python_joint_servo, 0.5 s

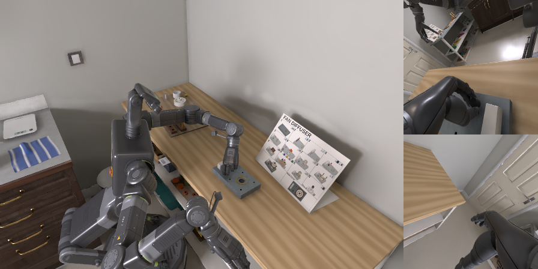R joints 119 111 -72 114 -109 98 -141, 301 -604 182, 0 0 -100, 70 -72 0, 96, tips 15 -12 123, 21 106 124, 4 106 125, -13 107 122, -28 104 102. L joints 97 7 -80 70 114 -78 -59, 489 -96 51, 0 0 -100, 50 87 0, 11, tips 18 -31 124, 24 -61 125, 7 -52 124, -10 -43 56, -22 -41 51. Torso joints 163. Base. Camera 90 -1040 1033, 22 78 -59, 96 -28 -1
right.servo_j([2.081, 1.946, -1.252, 1.990, -1.899, 1.703, -2.453])
right.gripper.move(0.096)
right.move_thumb(0.015, -0.012, 0.123)
right.move_index(0.021, 0.106, 0.124)
right.move_middle(0.004, 0.106, 0.125)
right.move_ring(-0.013, 0.107, 0.122)
right.move_little(-0.028, 0.104, 0.102)
left.servo_j([1.690, 0.130, -1.391, 1.228, 1.987, -1.353, -1.036])
left.gripper.move(0.011)
left.move_thumb(0.018, -0.031, 0.124)
left.move_index(0.024, -0.061, 0.125)
left.move_middle(0.007, -0.052, 0.124)
left.move_ring(-0.010, -0.043, 0.056)
left.move_little(-0.022, -0.041, 0.051)
torso.move(0.163)
base.move(0.000, 0.000, 0.000)

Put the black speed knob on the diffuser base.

right.servo_j([2.078, 1.944, -1.259, 1.988, -1.902, 1.697, -2.451])
left.servo_j([1.720, 0.125, -1.398, 1.218, 2.023, -1.365, -1.030])
left.gripper.move(0.000)
left.move_thumb(0.018, -0.050, 0.118)
left.move_index(0.021, -0.045, 0.119)
left.move_middle(0.006, -0.047, 0.121)
left.move_ring(-0.010, -0.043, 0.055)
left.move_little(-0.021, -0.041, 0.051)
